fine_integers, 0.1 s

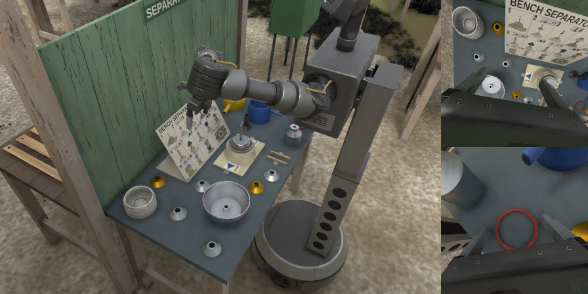R 234 -309 28, 32 48 -82, 83 -56 0, 110. L 484 331 368, 17 0 -99, 0 -100 0, 110. Base. Camera -134 1179 1194, 37 -62 -69, -86 -52 0
23350,-30862,2777,-24264,-12929,-7664,10974,48407,33058,36752,-31268,-7,-2697,11000,0,0,0

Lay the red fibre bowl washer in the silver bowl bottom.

23359,-30866,1666,-24272,-12943,-7665,10974,48397,33081,36751,-31270,-10,-2699,11000,1,0,-2
